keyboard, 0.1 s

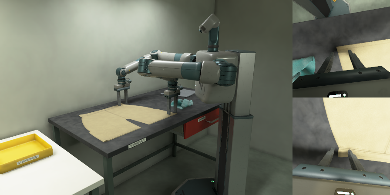R -202 557 1824, 0 100 -1, -71 0 -70, 57. L 178 558 1605, 0 100 0, -72 0 -70, 60. Base. Camera 1432, 0 27 96, 100 2 0

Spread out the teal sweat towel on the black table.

-
